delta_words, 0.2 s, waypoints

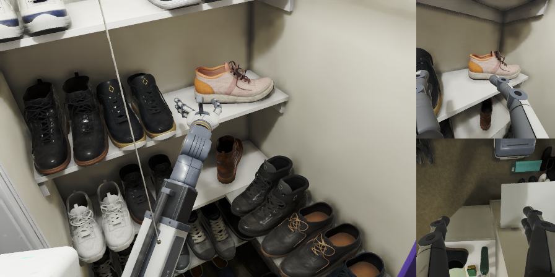R 539 745 52, 0 100 0, -44 0 90, 126, tips 0 -75 146, 12 74 147, -12 74 147. L -32 521 892, 12 5 99, 99 0 -12, 96, tips 0 16 151, 12 -97 133, -12 -97 133. Camera 1060, -4 59 80, 100 6 0

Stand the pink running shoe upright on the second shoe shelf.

R right 0 L right 0 close 4t500495497i500500500m500500500
